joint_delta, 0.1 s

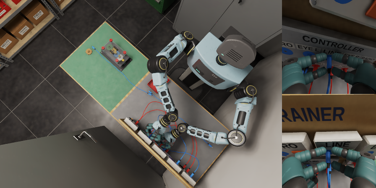R joints 115 6 -122 87 51 -60 -166, 649 5 1117, 86 -2 -50, -3 -100 0, 9, tips 19 -13 108, 19 12 108, -19 12 108, -19 -12 107. L joints 97 30 -126 98 13 -48 -143, 648 108 992, 87 -12 -47, 1 -96 27, 9, tips 19 13 108, 19 -12 108, -19 -13 108, -19 13 108. Torso joints 756. Base. Camera 601 -110 2213, -11 -10 -99, -68 73 0

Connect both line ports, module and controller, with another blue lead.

R524514508554501472519505t500498500i500503501m500503501r500494503 L519525497558495474498505t500502500i500497501m500495501r500503501 B500500500
